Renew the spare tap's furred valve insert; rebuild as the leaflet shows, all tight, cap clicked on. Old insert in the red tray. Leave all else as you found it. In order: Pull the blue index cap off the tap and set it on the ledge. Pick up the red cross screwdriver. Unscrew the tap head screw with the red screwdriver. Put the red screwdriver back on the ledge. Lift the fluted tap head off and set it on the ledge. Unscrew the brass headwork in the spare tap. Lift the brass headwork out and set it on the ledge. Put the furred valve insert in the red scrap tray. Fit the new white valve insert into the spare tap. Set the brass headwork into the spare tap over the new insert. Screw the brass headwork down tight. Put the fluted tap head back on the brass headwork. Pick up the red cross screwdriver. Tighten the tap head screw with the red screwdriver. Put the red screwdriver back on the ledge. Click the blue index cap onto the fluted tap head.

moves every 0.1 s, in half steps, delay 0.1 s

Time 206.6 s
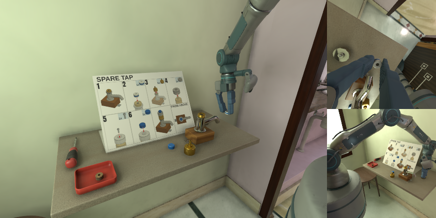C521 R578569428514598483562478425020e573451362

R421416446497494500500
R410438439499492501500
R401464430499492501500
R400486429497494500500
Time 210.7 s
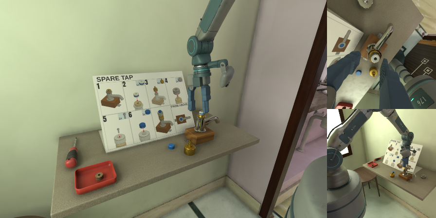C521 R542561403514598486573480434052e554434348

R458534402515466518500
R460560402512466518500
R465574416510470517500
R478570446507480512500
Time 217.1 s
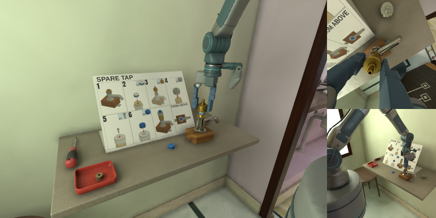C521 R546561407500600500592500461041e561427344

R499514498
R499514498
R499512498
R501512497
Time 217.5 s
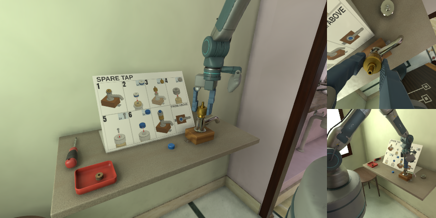C521 R546564407500600500592500461041e561429345

hold
hold
R500500496500510500500
R498500494500524500500
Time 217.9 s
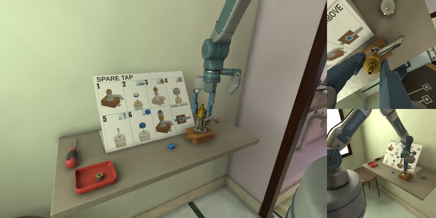C521 R546566406500600500592500461041e561430346

R496500491500546500500
R494500488500568500500
R490500488500588500500
R487500488500600500500
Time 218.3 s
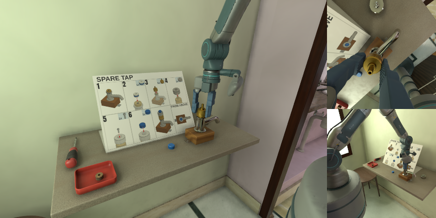C521 R545566405500600500576500435041e560430345

R483500489500606500500
R482500492499608502500
R482500496499606502500
R482500500498606502500
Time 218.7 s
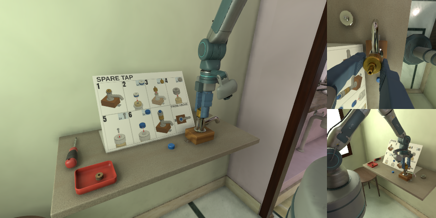C521 R541566403500600501513501401041e558429344

R482500503498608502500
R483500506499608502500
R486500509498606501500
R488500511498606501500
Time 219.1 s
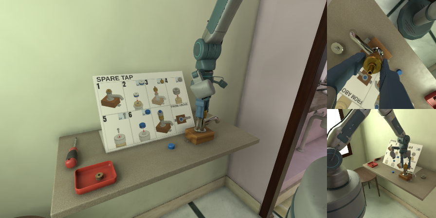C521 R538566404501600501441501420041e556430345

R491500513499606501500
R494500513501606503500
R499500515501608503500
R502500514500608500500
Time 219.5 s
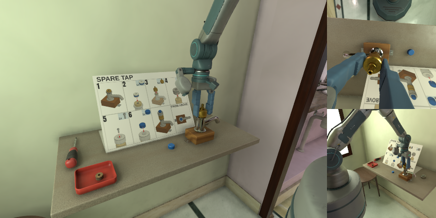C521 R536566408501600500402501482041e555432346

R504500514500608500500
R509500512500606500500
R511500510500606500500
R514500510500606500500
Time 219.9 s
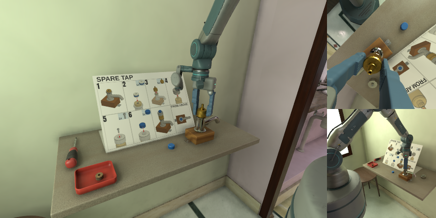C521 R537566411500600500417501556041e556434348

R516500507500606500500
R517500504501606498500
R518500499501608498500
R517500496500606498500
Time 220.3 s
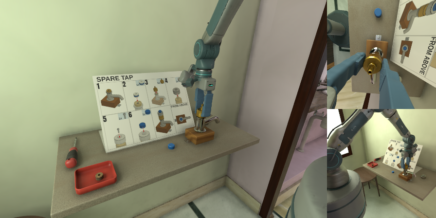C521 R540566414500600500478500598041e558435349

R516500494500594498500
R513500492500580498500
R508500493499558498500
R505500493499538498500
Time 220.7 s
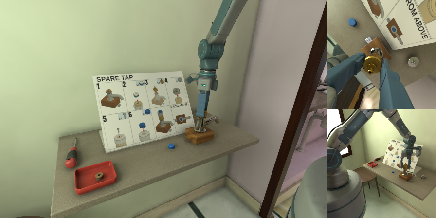C521 R543566413499600500545500589041e559434349

R502500496499518498500
hold
hold
R499500498500500500511
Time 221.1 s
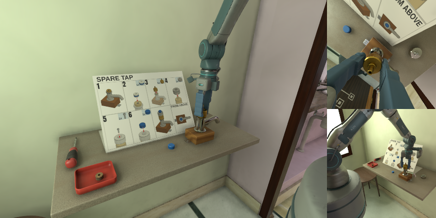C521 R544566413500600500560500580041e560434349

hold
hold
hold
R499498496
hold
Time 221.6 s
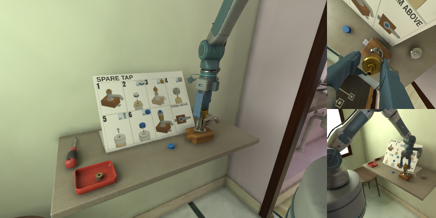C521 R544567413500600500560500580052e560434349

R500496497500498500500
R500494500500488500500
R501494504500474500500
R495494506500450500500
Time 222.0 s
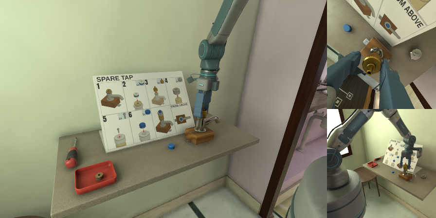C521 R544566413500600500555500584052e560434349

R487496506500428500500
R479498502500406500500
R476498497500392500500
R475496493500386502500
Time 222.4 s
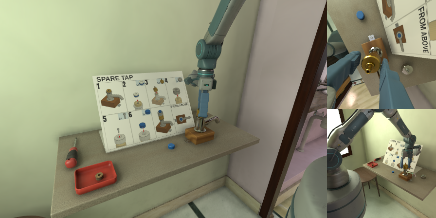C521 R541566414500600499502501600052e558435350

R477496490502386502500
R479498486501386502500
R483498482500386500500
R487496478500386500500
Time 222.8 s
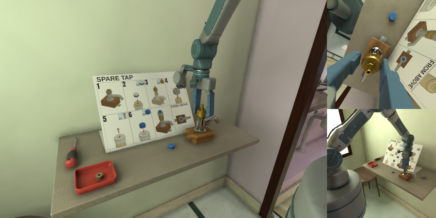C521 R536566412500600500428500569052e556435349

R492496476501386502500
R496498473501386502500
R499498473500386500500
R505498476500386500500
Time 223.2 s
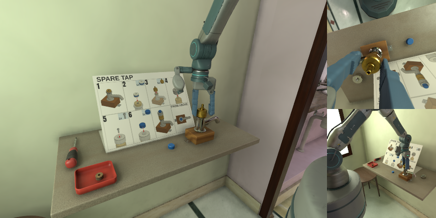C521 R535566408500600500400500494052e555433347

R510498477500386500500
R514498480500386500500
R516496482500384500500
R520496486500384500500
